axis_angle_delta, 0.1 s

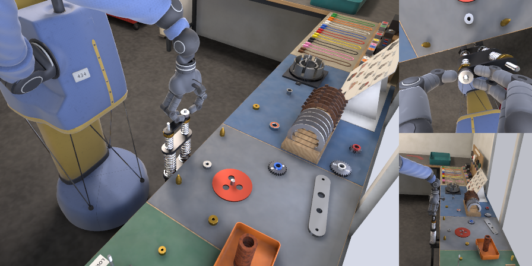R 640 -22 139, 0 -1 -100, -32 -95 1, 31, tips 0 -28 158, 15 26 160, -15 26 160. Base. Camera 1089 -664 782, -38 63 -68, 84 54 3

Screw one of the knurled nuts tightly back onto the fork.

position: -0.1 0.0 0.1; rotation: 0.00 0.00 1.00 24.5; gripper: 3.2; thumb: 0.0 0.0 0.0; index: 0.0 0.0 0.0; middle: 0.0 -0.1 0.0
base: 0.0 0.0 0.0
